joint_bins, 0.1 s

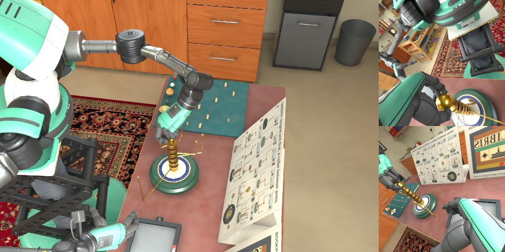R joints 107 134 -106 128 -45 59 -173, 295 -335 924, -8 87 -48, 96 -5 -27, 96, tips 15 -12 123, 21 106 124, 4 106 125, -13 107 122, -28 104 102. L joints 103 -2 -80 54 122 -102 -92, 467 -98 969, 2 0 -100, 90 43 2, 28, tips 16 -23 124, 24 -66 125, 6 -67 125, -10 -43 56, -22 -41 51. Torso joints 188. Base. Camera 493 -870 1869, 3 67 -74, 100 -7 -2

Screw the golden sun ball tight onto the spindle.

128 128 128 128 128 128 128 255 128 128 128 128 128 128 128 128 128 128 128 128 128 128 128 127 130 129 130 129 131 133 39 130 133 129 129 125 129 129 126 129 128 128 128 128 128 128 128 128 128 128
